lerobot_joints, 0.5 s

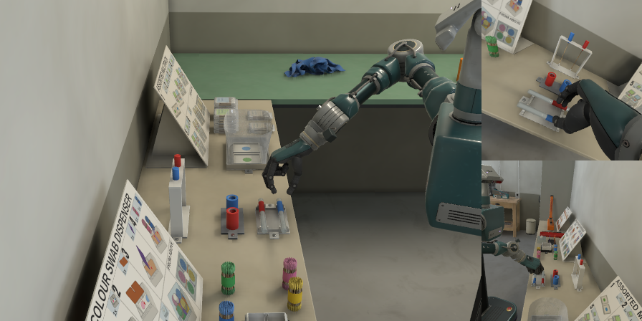R joints 107 65 -122 130 50 -35 68, 463 -103 84, 1 28 -96, 93 35 11, 26, tips 15 26 125, 23 67 125, 6 68 125, -10 40 67, -21 39 60. Torso joints 620. Base. Camera 134 1177 854, 29 -84 -46, -94 -33 1
{"j1.pos": 106.5, "j2.pos": 65.4, "j3.pos": -122.1, "j4.pos": 129.9, "j5.pos": 50.4, "j6.pos": -35.0, "j7.pos": 68.5, "grip.pos": 28, "thumb_x.pos": 15.1, "thumb_y.pos": 26.0, "thumb_z.pos": 124.7, "index_x.pos": 23.3, "index_y.pos": 67.3, "index_z.pos": 124.8, "middle_x.pos": 6.5, "middle_y.pos": 67.6, "middle_z.pos": 124.9, "ring_x.pos": -9.9, "ring_y.pos": 39.9, "ring_z.pos": 66.5, "little_x.pos": -21.4, "little_y.pos": 39.4, "little_z.pos": 60.1, "t1.pos": 619.6, "forward.pos": 0.0, "left.pos": 0.0, "turn_left.pos": 0.0}

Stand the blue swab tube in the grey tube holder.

{"j1.pos": 105.0, "j2.pos": 65.0, "j3.pos": -123.0, "j4.pos": 128.9, "j5.pos": 48.3, "j6.pos": -33.6, "j7.pos": 69.4, "grip.pos": 28, "thumb_x.pos": 15.3, "thumb_y.pos": 26.0, "thumb_z.pos": 124.8, "index_x.pos": 23.3, "index_y.pos": 67.5, "index_z.pos": 124.9, "middle_x.pos": 6.5, "middle_y.pos": 67.7, "middle_z.pos": 125.0, "ring_x.pos": -9.9, "ring_y.pos": 39.9, "ring_z.pos": 66.7, "little_x.pos": -21.1, "little_y.pos": 39.5, "little_z.pos": 60.2, "t1.pos": 619.0, "forward.pos": 0.1, "left.pos": 0.0, "turn_left.pos": 0.0}
